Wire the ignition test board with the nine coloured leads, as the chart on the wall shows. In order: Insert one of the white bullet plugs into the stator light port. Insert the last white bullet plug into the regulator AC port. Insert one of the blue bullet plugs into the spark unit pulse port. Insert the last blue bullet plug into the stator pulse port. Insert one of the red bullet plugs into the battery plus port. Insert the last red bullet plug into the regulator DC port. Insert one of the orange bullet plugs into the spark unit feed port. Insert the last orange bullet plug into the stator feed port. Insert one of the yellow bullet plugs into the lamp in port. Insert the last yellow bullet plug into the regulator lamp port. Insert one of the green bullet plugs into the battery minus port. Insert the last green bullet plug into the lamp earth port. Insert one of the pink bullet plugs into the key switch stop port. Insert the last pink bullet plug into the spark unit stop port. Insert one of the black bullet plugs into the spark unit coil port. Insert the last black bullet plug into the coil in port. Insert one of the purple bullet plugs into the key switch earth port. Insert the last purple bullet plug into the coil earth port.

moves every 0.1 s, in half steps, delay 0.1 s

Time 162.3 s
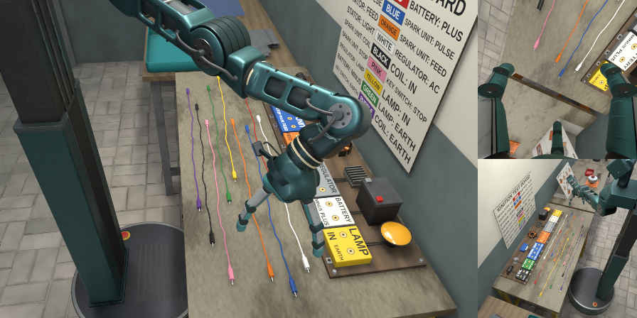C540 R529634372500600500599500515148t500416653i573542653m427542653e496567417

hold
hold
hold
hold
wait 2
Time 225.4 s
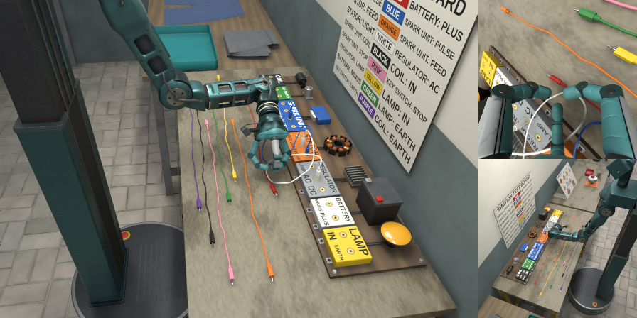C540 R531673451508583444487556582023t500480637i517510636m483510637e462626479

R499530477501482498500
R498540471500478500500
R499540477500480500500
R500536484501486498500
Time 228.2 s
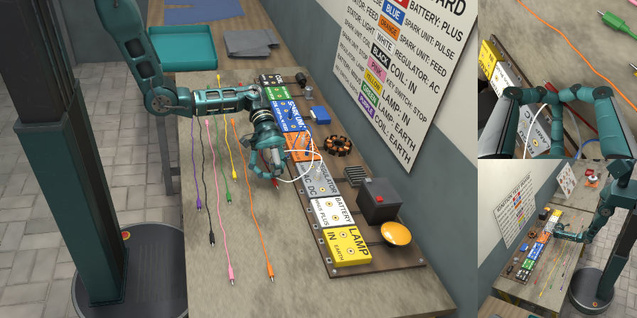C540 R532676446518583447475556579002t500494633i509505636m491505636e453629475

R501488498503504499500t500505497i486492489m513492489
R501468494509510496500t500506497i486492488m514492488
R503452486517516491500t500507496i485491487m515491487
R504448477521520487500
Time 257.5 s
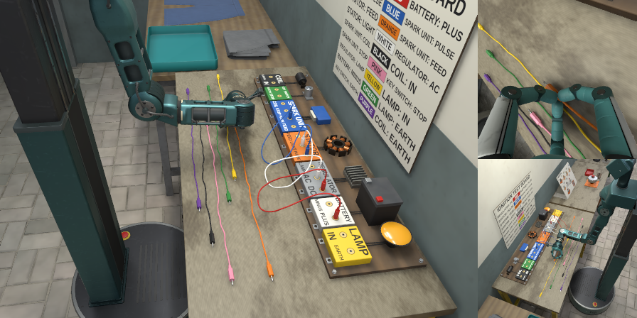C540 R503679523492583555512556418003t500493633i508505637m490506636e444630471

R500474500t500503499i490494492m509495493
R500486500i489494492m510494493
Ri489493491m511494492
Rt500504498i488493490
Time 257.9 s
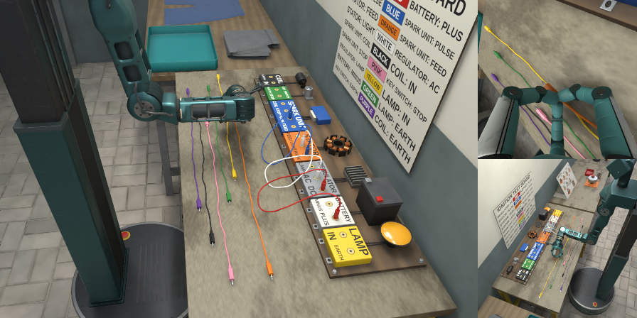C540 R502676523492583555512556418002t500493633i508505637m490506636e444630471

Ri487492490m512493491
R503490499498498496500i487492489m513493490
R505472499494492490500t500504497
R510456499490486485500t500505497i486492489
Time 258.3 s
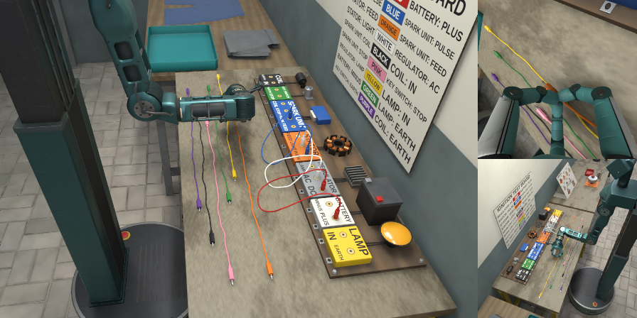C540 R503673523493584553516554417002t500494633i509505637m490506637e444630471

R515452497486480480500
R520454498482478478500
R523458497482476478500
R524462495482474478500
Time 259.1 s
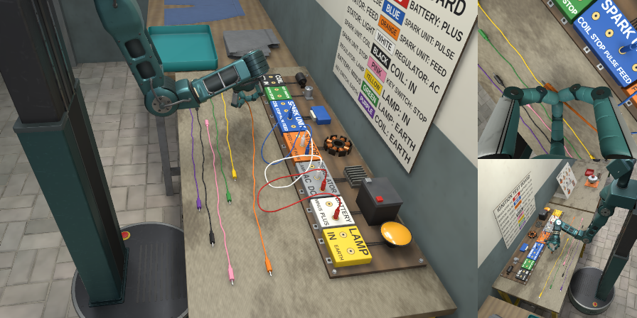C540 R513657521511594532553522418002t500494633i508505637m490506637e455628475

R526470494487490467500
R527474493489490466500
R527478493489490464500
R527480493488490465500
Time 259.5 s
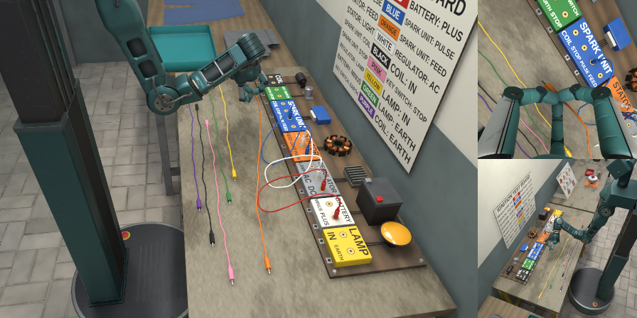C540 R519651519531592525562500422002t500494633i508505637m490506637e455628476

R527482493487490467500
R529486494484488468500
R529488494484486468500
R530490492482484471500
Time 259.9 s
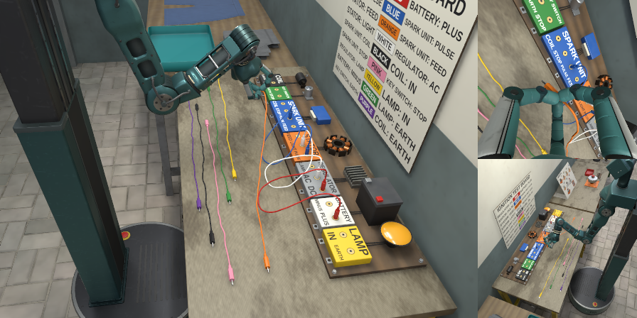C540 R525648517550584520566477429002t500494633i508505637m490506637e453628477

R530492492479484472500
R530496492478482474500
R531500490477482475500
R533502491476480477500
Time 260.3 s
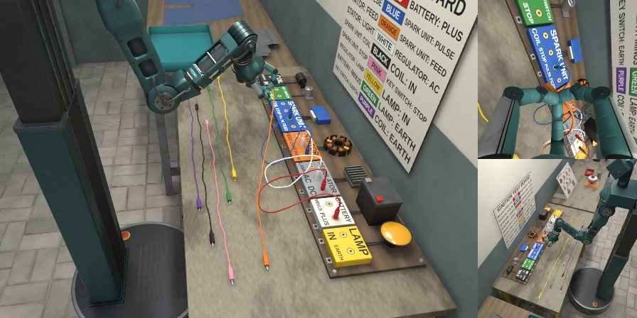C540 R532647515563576515568455442002t500494633i508505637m490506637e454628478

R533504491475480479500
R534508489473478482500
R535510490473478487500
R535514490472478489500
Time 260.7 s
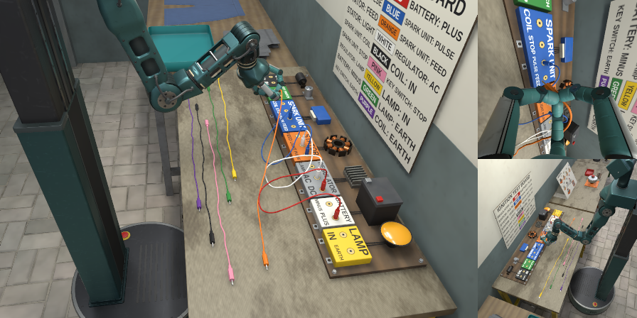C540 R539648513570570512569437463002t500494633i508505637m490506637e456627479

R535518490473476491500
R534522492472476493500
R534526492471476495500t500505497i485491488m514492489
R533532494473476491500
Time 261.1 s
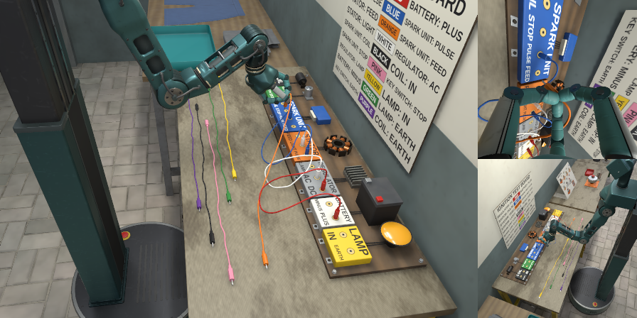C540 R547653511572568510569429488002t500494633i508505638m490506637e460626481

R531538495476476489500t500507496i483490486m515491487
R525544496482480487500t500508495i482489484m517490485
R522550498488486489500t500509494i481489483m518490484
R514542499493492492500
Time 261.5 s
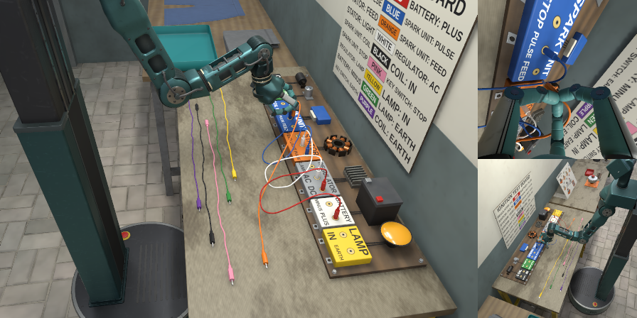C540 R553661511576564512563423508001t500494634i508505638m490506638e460626481

R507522499
Rt500507495i482490485m517490486
Rt500505497i485491488m514492489
R500498500500500500500
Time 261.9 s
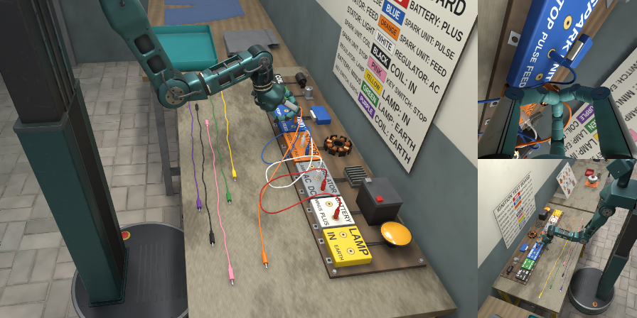C540 R553664511577563512562422510001t500495634i508505638m491505638e460626481

Rt500506496m514492488
R495500501
R486500508503500499500
R484504507504500498500
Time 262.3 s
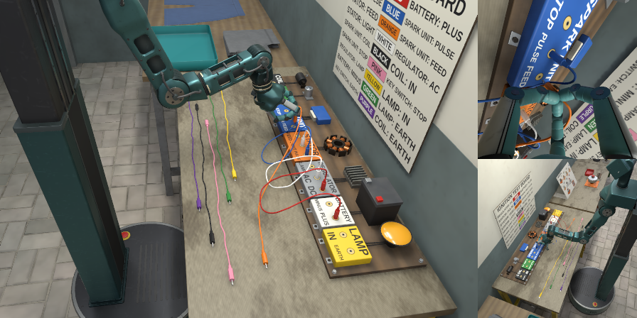C540 R552664511577563512562422510001t500495634i508505638m491505638e459626481

R494508503
R506510497
R516504493
R520500489
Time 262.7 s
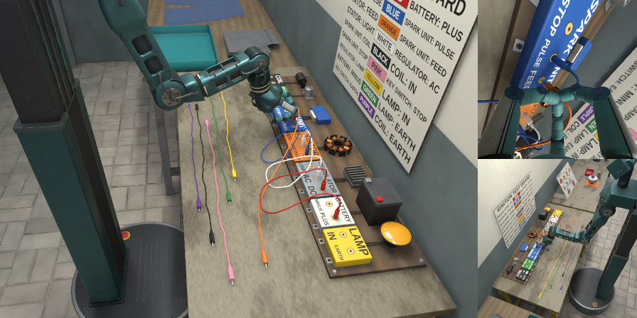C540 R553665511578562513561421509001t500495634i508505638m491505638e458627481

R522500485
R524500486
R523500488
R515500490
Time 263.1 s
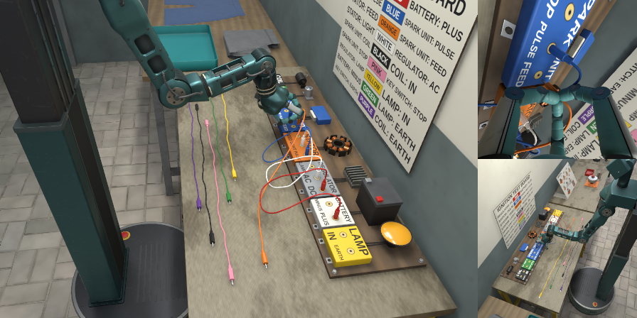C540 R557665508578562513561421509001t500495634i508505638m491505638e462625481

R504498498
R493496505
R482496511
R477498512
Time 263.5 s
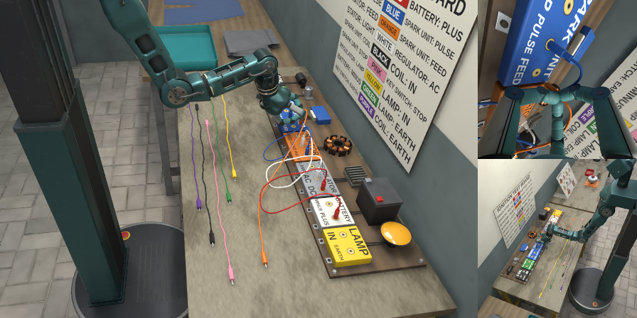C540 R557665509578562513561421509001t500495634i508505638m491505638e461626481

R477498512
R482500511
hold
hold
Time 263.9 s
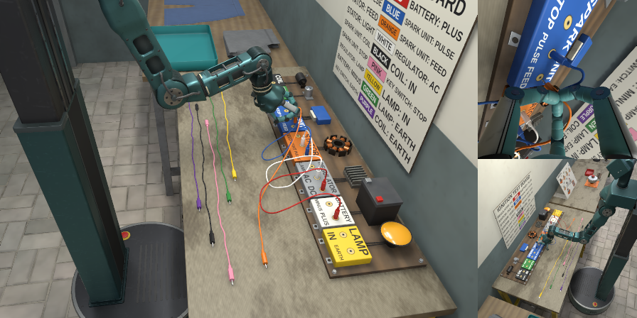C540 R553665511578562513561421509001t500495634i508505638m491505638e459626481

R500500500
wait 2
R499500502501500503500
hold
R500502500
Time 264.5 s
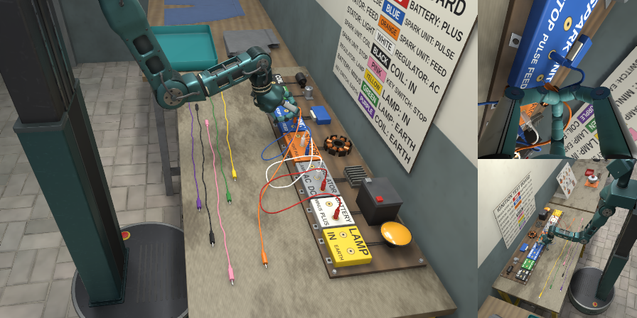C540 R553665511577562513562422508001t500495634i508505638m491505638e459626481

R500506500
R500508500
R499510502
R497512501499500502500
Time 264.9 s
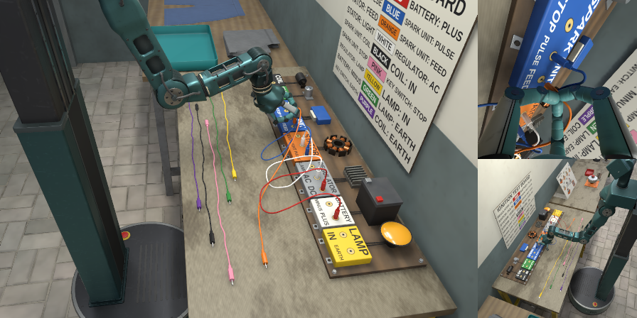C540 R553666511577563513562422508001t500495634i508505638m491505638e459626481

R498514499
R498516499i484491486m515491487
R498516499t500507495i482490485m516491486
R500510500499500502500t500509494i481489483m518490484
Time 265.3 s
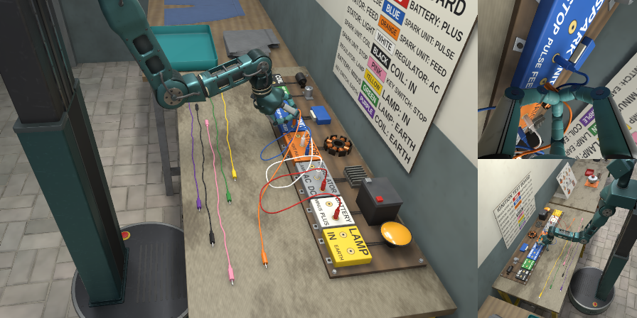C540 R553668511577563513562422508001t500495634i509505638m491505638e459626481

Rt500509493i480488482m519489483
hold
hold
R498512499
R497516498498500503500
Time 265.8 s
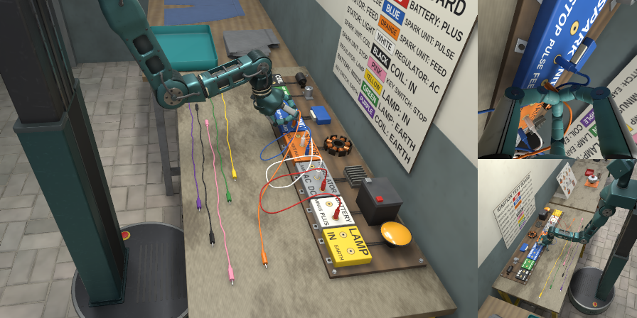C540 R553668511577563513562422508001t500495634i509505638m491505638e459626481

R494522499
R494526499499500506500
hold
hold
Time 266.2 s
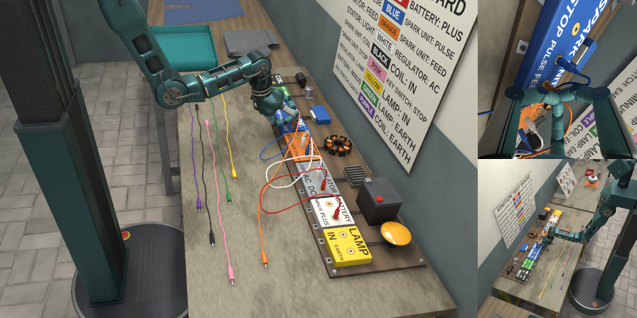C540 R552669511576564513563423508001t500495634i509505638m491505638e459626481

R500508500499500502500
R503502499499500497500
R503500499
R502500501
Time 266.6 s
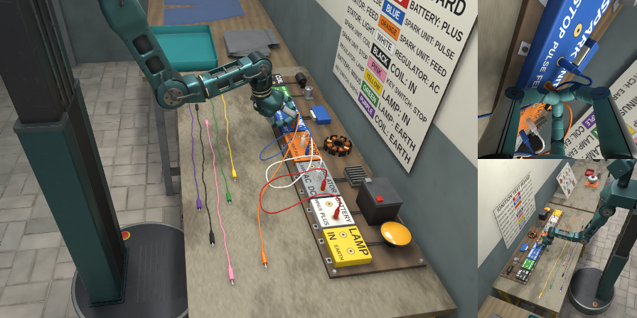C540 R553669511577563513562422508001t500495634i509505638m491505638e459627481

hold
hold
Rt500507495i482490484m517490485
Rt500499498i492495491m507496491
Rt500489503i504502497m496502497
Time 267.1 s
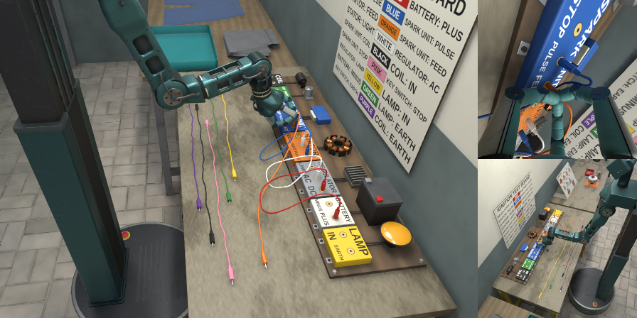C540 R553669511577563513562422508001t500495634i509505638m491505638e459627481

Rt500485503i509505498m492504498
Ri510506499m491505500
Ri509505501m494504501
Ri507504501m498501501
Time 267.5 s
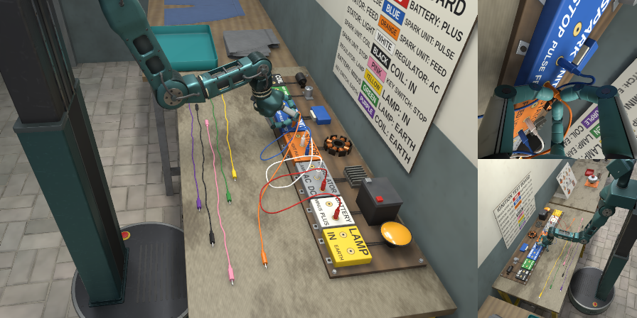C540 R553669511577563513562422508020t500482636i515509635m484509636e459626481

Rt500497501i505503501
R489494496t500496501
R469476489499498502500i502501501
R456452477495492501500
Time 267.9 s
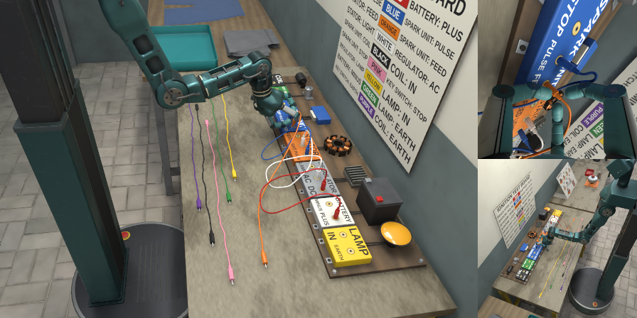C540 R552668510576563513563422509026t500479636i520512636m483510637e457627480

R451434461486486501500t500501500i499499501
R457432443480480498500t500502500i497498500
R471440430476474493500
R482452423474474492500
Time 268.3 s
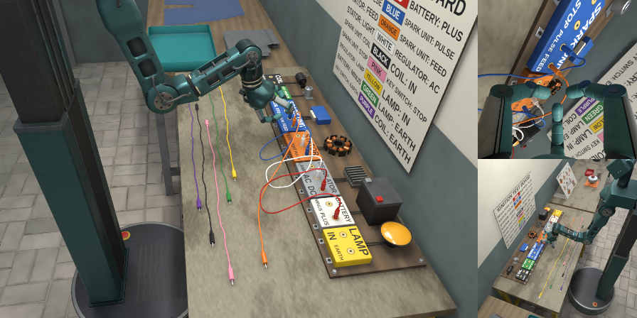C540 R542655502575564516561424523025t500480637i519511637m483510637e451629476

R486466420473474491500
R487478421471476495500
R486488423469478498500
R488494429467480502500
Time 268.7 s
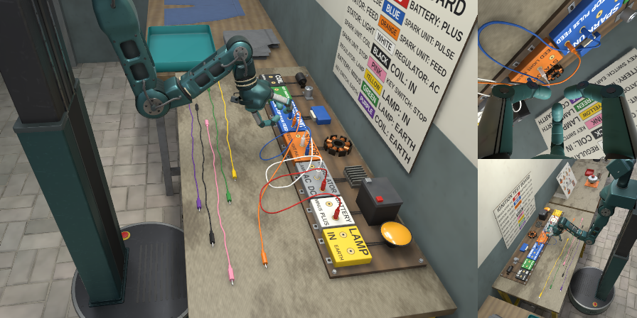C540 R539649486575564517551428548024t500480637i518510636m483510637e447630473

R488498433467482506500
R489502438467482509500
R490502441468482512500
R490502441469484514500
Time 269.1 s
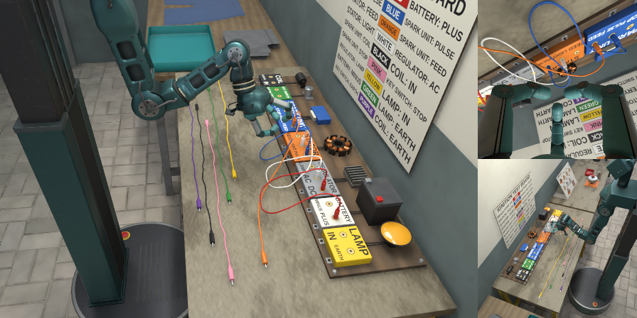C540 R536649472569571512545444570024t500480637i518510636m483510637e447630472

R492502442468486516500
R491502444469486519500
R492502445469488522500
R492504445472488525500
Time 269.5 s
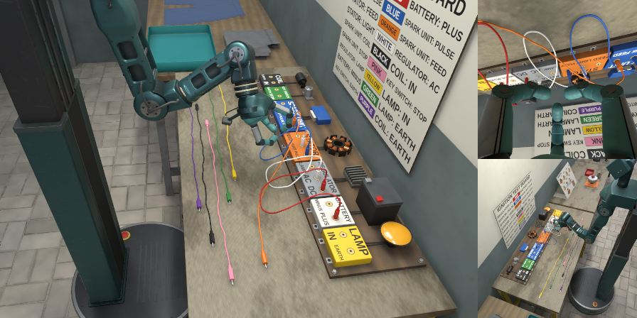C540 R534650460559581503542466584024t500480637i518510636m483510637e450629471

R491504444473490526500
R491502444475492527500
R490502441476494530500
R490502437478494531500
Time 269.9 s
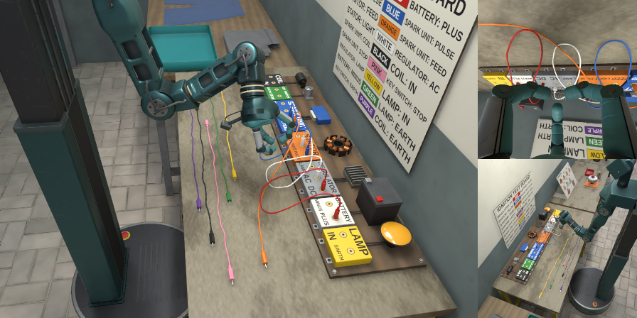C540 R532650448543590491540490591024t500480637i518510636m483510637e457628470

R489502434479496532500
R488504429479494532500
R486506423479490529500
R486508423477484524500
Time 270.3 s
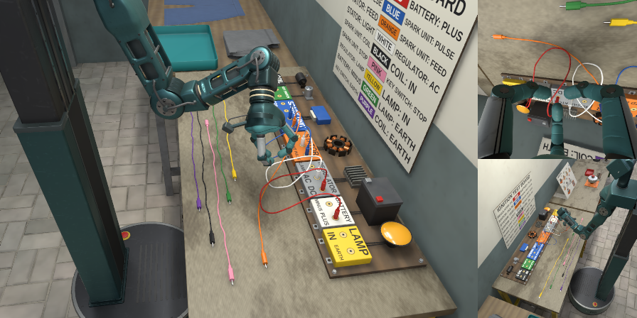C540 R529651434522595479535512593024t500480637i518510636m483510637e462626467

R485510425475478520500
R484514427474476517500
R484518424473476515500
R485526422473476515500
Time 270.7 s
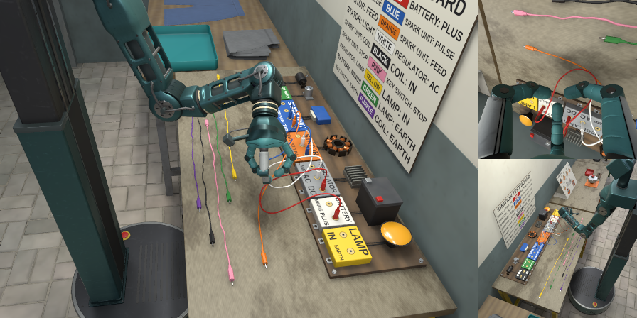C540 R525654417512593465518532593024t500480637i518510636m483510637e459627465

R485534422472476516500
R486546428475478516500
R488560436475478516500
R494568450480482511500
